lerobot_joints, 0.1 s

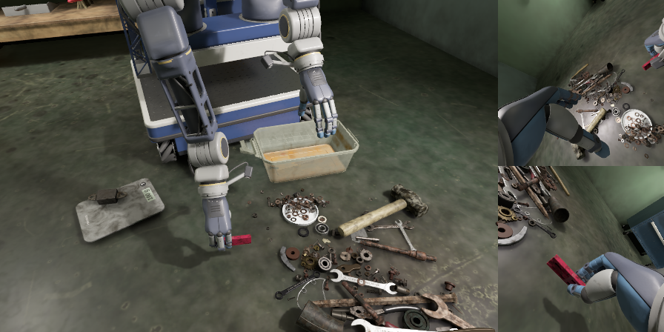R joints 15 82 11 95 15 -36 -19, 726 -187 75, 0 0 -100, 97 -23 0, 4, tips 13 29 104, 19 44 106, 4 45 105, -11 39 102. L joints -10 45 -1 132 10 -35 0, 634 67 278, 0 0 -100, -100 0 0, 81, tips 13 10 103, 18 -89 104, 3 -89 105, -11 -90 102. Torso joints 18. Camera 1187 -274 666, -74 25 -62, 35 94 -5
{"right_j1.pos": 15.1, "right_j2.pos": 81.6, "right_j3.pos": 11.3, "right_j4.pos": 95.3, "right_j5.pos": 15.3, "right_j6.pos": -35.5, "right_j7.pos": -19.1, "right_grip.pos": 4, "right_thumb_x.pos": 12.9, "right_thumb_y.pos": 28.7, "right_thumb_z.pos": 104.1, "right_index_x.pos": 18.5, "right_index_y.pos": 44.4, "right_index_z.pos": 105.8, "right_middle_x.pos": 3.8, "right_middle_y.pos": 45.2, "right_middle_z.pos": 105.2, "right_ring_x.pos": -10.8, "right_ring_y.pos": 38.5, "right_ring_z.pos": 102.4, "left_j1.pos": -10.2, "left_j2.pos": 45.4, "left_j3.pos": -0.7, "left_j4.pos": 132.3, "left_j5.pos": 9.6, "left_j6.pos": -34.6, "left_j7.pos": 0.2, "left_grip.pos": 100, "left_thumb_x.pos": 12.6, "left_thumb_y.pos": 10.3, "left_thumb_z.pos": 103.3, "left_index_x.pos": 17.8, "left_index_y.pos": -89.0, "left_index_z.pos": 104.3, "left_middle_x.pos": 3.4, "left_middle_y.pos": -89.5, "left_middle_z.pos": 105.3, "left_ring_x.pos": -10.6, "left_ring_y.pos": -90.1, "left_ring_z.pos": 102.1, "t1.pos": 18.3}

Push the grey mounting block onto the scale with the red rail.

{"right_j1.pos": 19.1, "right_j2.pos": 79.5, "right_j3.pos": 11.6, "right_j4.pos": 103.9, "right_j5.pos": 15.7, "right_j6.pos": -42.2, "right_j7.pos": -16.5, "right_grip.pos": 0, "right_thumb_x.pos": 14.6, "right_thumb_y.pos": 44.7, "right_thumb_z.pos": 98.3, "right_index_x.pos": 17.0, "right_index_y.pos": 34.3, "right_index_z.pos": 100.8, "right_middle_x.pos": 4.0, "right_middle_y.pos": 39.7, "right_middle_z.pos": 102.6, "right_ring_x.pos": -10.7, "right_ring_y.pos": 38.3, "right_ring_z.pos": 102.4, "left_j1.pos": -10.2, "left_j2.pos": 45.8, "left_j3.pos": -0.7, "left_j4.pos": 132.2, "left_j5.pos": 9.5, "left_j6.pos": -34.9, "left_j7.pos": 0.2, "left_grip.pos": 100, "left_thumb_x.pos": 12.6, "left_thumb_y.pos": 10.3, "left_thumb_z.pos": 103.3, "left_index_x.pos": 17.8, "left_index_y.pos": -89.0, "left_index_z.pos": 104.3, "left_middle_x.pos": 3.4, "left_middle_y.pos": -89.5, "left_middle_z.pos": 105.3, "left_ring_x.pos": -10.6, "left_ring_y.pos": -90.1, "left_ring_z.pos": 102.1, "t1.pos": 20.7}
